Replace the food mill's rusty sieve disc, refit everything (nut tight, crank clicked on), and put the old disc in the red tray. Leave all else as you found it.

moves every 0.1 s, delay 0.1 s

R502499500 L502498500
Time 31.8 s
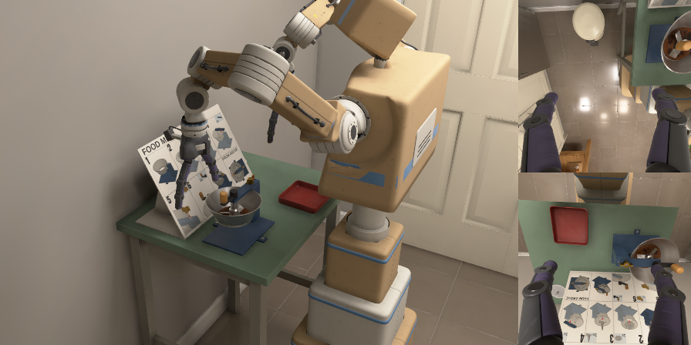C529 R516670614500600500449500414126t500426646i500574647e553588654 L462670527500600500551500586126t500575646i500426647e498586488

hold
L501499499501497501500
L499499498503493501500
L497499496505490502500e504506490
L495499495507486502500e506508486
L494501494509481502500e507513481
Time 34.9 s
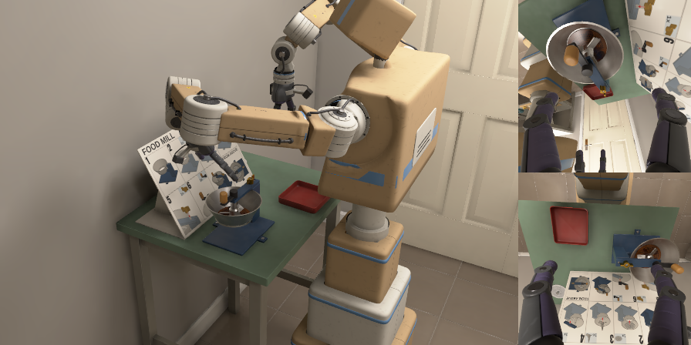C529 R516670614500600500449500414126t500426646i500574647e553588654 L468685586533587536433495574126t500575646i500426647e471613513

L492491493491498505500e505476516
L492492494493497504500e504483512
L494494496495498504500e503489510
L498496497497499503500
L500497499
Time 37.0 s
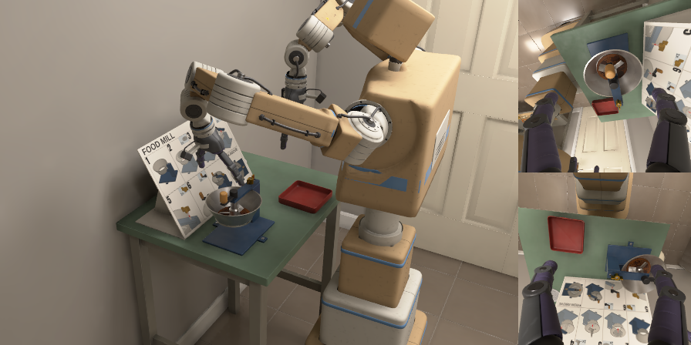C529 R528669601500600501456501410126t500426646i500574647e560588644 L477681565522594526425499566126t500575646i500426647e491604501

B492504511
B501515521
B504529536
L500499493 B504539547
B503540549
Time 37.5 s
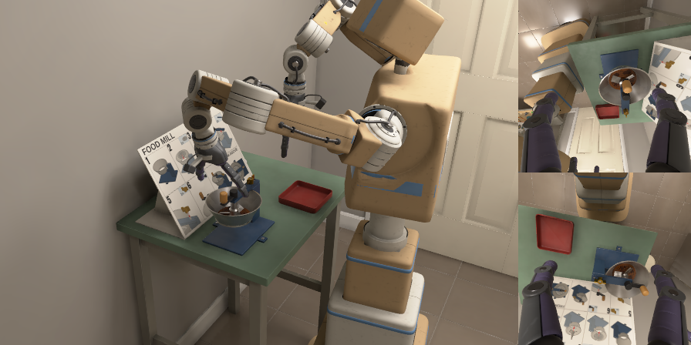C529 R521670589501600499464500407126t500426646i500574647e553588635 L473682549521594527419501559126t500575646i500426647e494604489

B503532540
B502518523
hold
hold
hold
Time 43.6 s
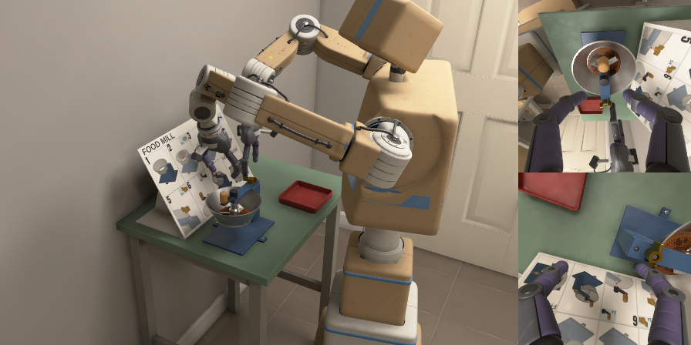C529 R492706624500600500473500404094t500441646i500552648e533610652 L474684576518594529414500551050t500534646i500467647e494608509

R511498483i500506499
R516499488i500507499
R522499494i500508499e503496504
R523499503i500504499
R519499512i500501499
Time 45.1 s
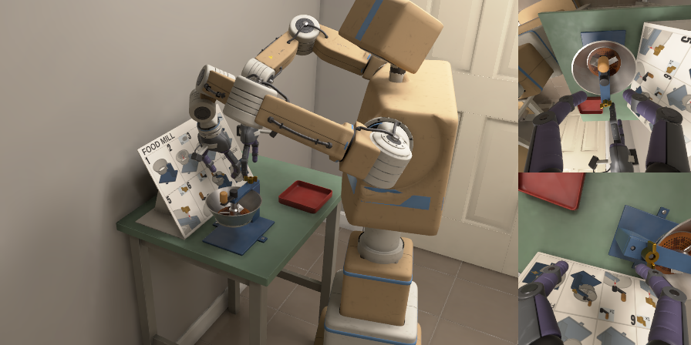C529 R492706621500600500473500404093t500441646i500551647e533610650 L474684576518594529414500551050t500534646i500467647e494608509

R515499485i500507500
R520499491i500508499
R523499500i500505499
R521498509e506495511
R514498516i500499500
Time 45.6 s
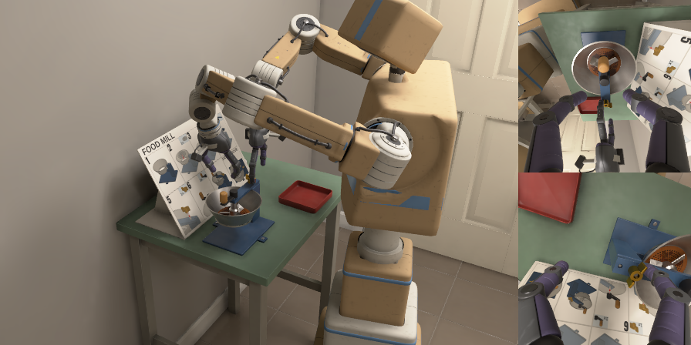C529 R501706619499600500472500404105t500441646i500563646e534608654 L474684576517594530414500551050t500534646i500467647e494608509

R505499519i500496501
R496499519i500494501
R489499515i500492502
R484498509i500491502
R482498500i500492501
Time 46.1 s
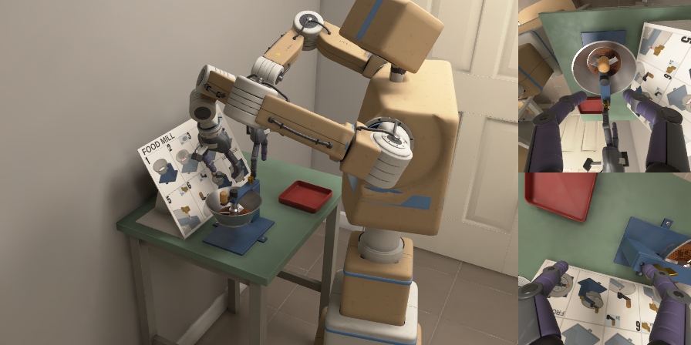C529 R499706627500600500473500404102t500441646i500560646e536608658 L474684576517594529414500551050t500534646i500467647e494608509

R484498492
R489499485
R496499481i500502500
R504499480i500504500
R512499483i500506500
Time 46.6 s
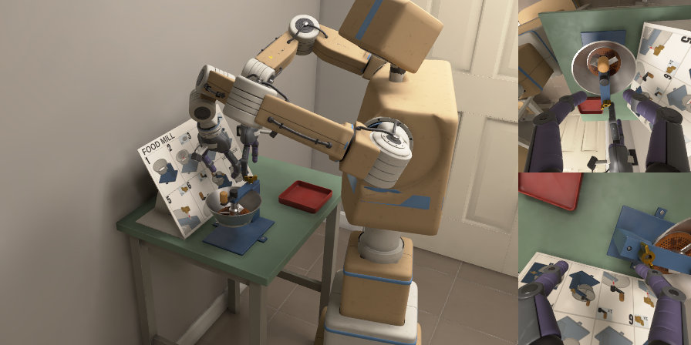C529 R493705620500600500473500404093t500441646i500551647e532610650 L474684576518594529414500551050t500534646i500467647e494608509

R518499488i500508499
R523499496i500507499
R522498506i500503499
R517498514
R508499519e506497511
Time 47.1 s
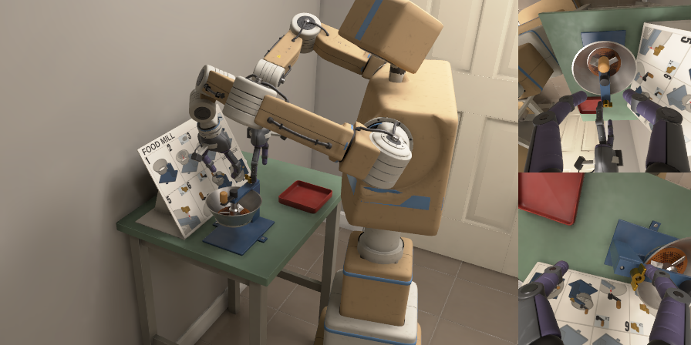C529 R501705619499600500472500404105t500441646i500563646e534609654 L474684576517594530414500551050t500534646i500467647e494608509

R499499519i500495501
R491499516i500493502
R486499512i500491502
R481498504i500492501
R482498495i500494501
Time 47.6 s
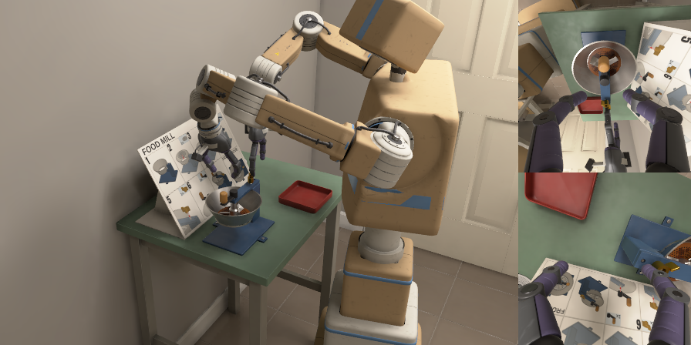C529 R498705627500600500473500404101t500441646i500558647e536608657 L474684576517594529414500551050t500534646i500467647e494608509

R486498487
R494498482
R502499480i500503500
R509499482i500505499
R516499486i500507499
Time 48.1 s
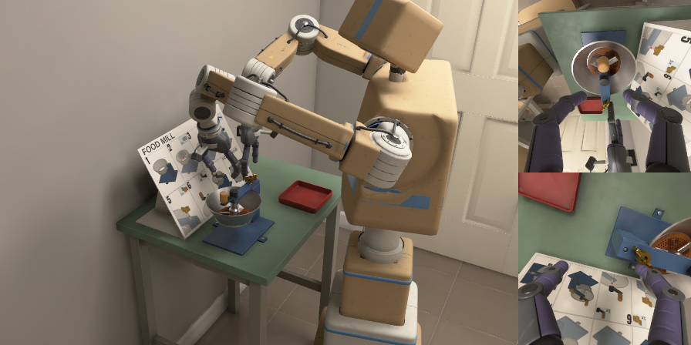C529 R493705619499600500472500404094t500441646i500551648e532610650 L474684576518594529414500551050t500534646i500467647e494608509

R522499493i500508499
R522499503i500504499
R515499504
R503499494i500499500
R496499488
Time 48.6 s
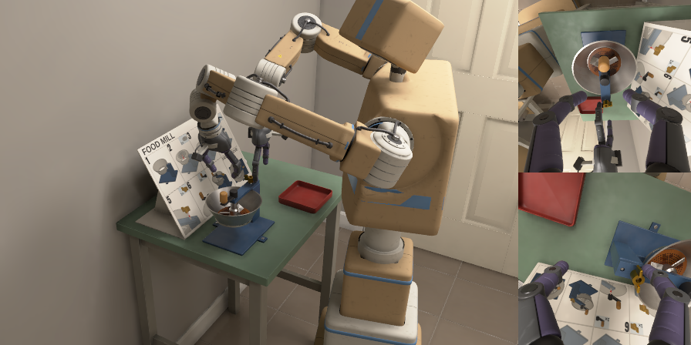C529 R500705618499600500473500404102t500441646i500560646e534609653 L474684576517594529414500551050t500534646i500467647e494608509

hold
hold
hold
hold
hold
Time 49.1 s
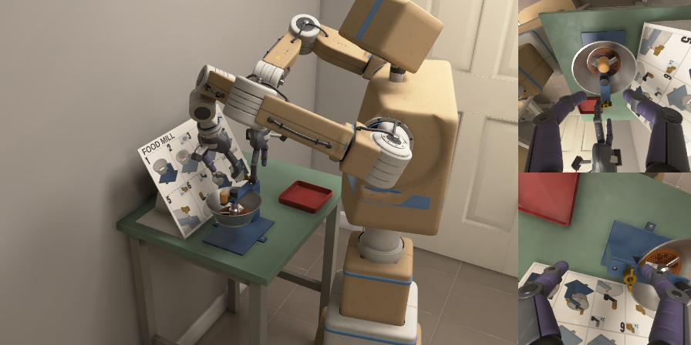C529 R499705616500600500473500404100t500441646i500558647e533609651 L474684576518594529414500551050t500534646i500467647e494608509

R500499498t500504500i500495500
R498499496t500512500i500488500
R496500493i500488500
R494500490t500508500i500488500
R493500489t500504500i500488500
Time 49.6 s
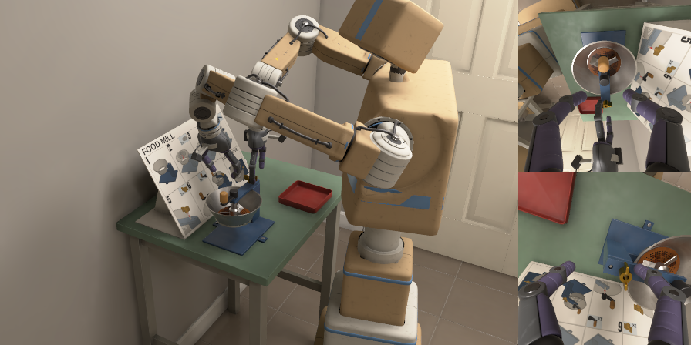C529 R497706613500600500473500404077t500453646i500546647e531610648 L474684576518594529414500551050t500534646i500467647e494608509

R493501488t500503500i500488500
R493501489t500505500i500488500
R494500491t500507500i500488500e497500487
R497500494t500510500i500495500
R499499497t500512500i500495500
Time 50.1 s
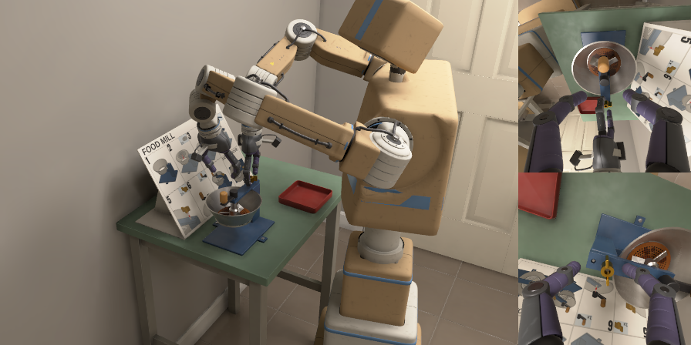C529 R493706608500600500473500404054t500460646i500531647e530611642 L474684576518594529414500551050t500534646i500467647e494608509

Rt500512500i500497500
Rt500507498i500486497
R501499500t500504500i500498500
Rt500501500
hold
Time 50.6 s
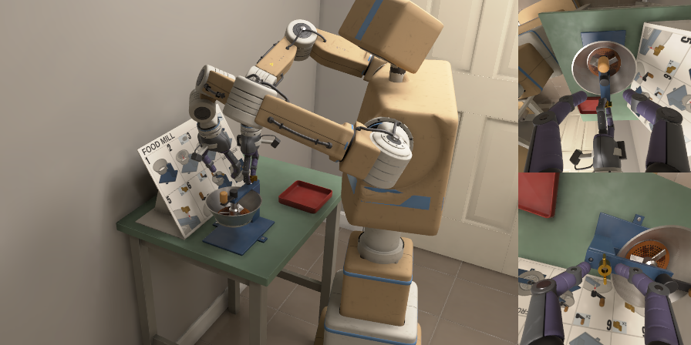C529 R493706608500600500473500404033t500473646i500523646e529611641 L474684576518594530414500551050t500534646i500467647e494608509

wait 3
R502499500
hold
hold
Rt500505500i500495500
hold
Rt500505500i500495500
Rt500505500i500495500
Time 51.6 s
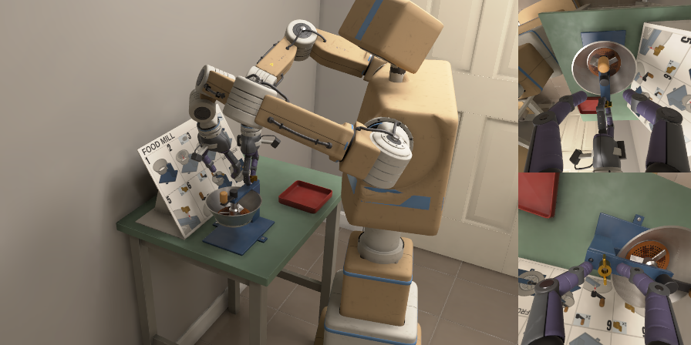C529 R493707608500600500473500404030t500477646i500523647e529611641 L474684576518594530414500551050t500534646i500467647e494608509

Rt500505500i500495500
Rt500505500i500495500
Rt500505500i500495500
Rt500505500i500495500
Rt500505500i500495500
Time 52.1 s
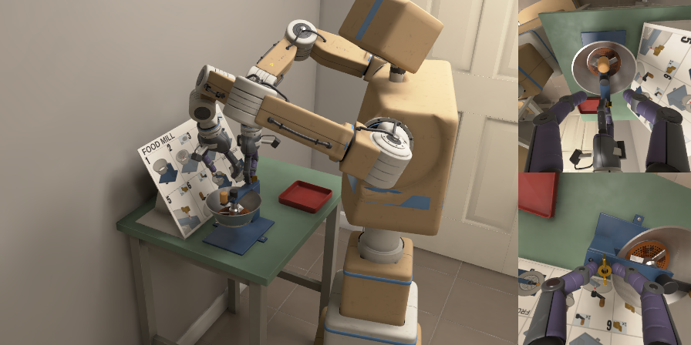C529 R493707608500600500473500404016t500484646i500516647e529611641 L474684576518594530414500551050t500534646i500467647e494608509

Rt500503499i500494498
Rt500508496i500486494
Rt500514493i500478489
Rt500515493i500478489
R502497500t500515493i500478489
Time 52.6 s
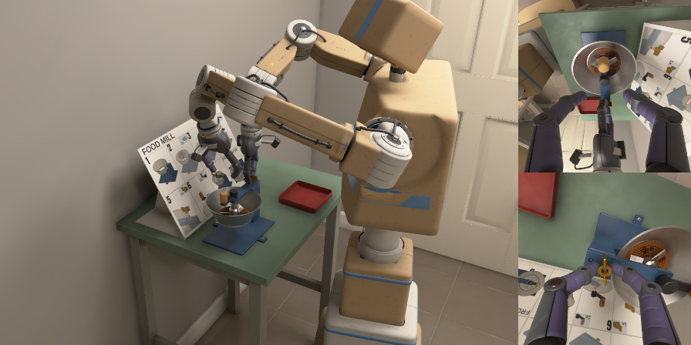C529 R493707608500600500473500404011t500486646i500514646e529611641 L474684576518594530414500551050t500534646i500467647e494608509

R502496500i500478490
R501496501
R501496500
R501496500
R502496500
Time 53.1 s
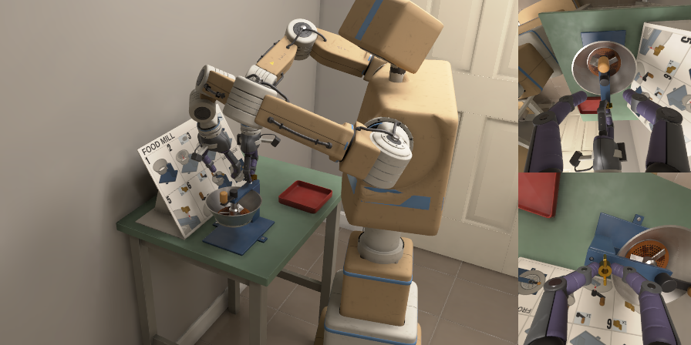C529 R493705608500600500473500404011t500486645i500514646e530610641 L474684576518594530414500551050t500534646i500467647e494608509

R502492500
R502487501
R503485508
R505488518
R507495532
